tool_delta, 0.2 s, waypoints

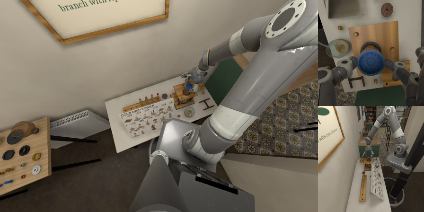R 240 723 451, -13 99 -3, -16 0 99, 51, tips 0 -39 176, 30 98 175, 0 36 178, -30 98 175. Base. Head 17 69. Camera 996, 0 93 36, 100 0 0

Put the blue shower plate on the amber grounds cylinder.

R499500505500500500485t500512497i500500500m500482496r500500500 B500500500 E499500
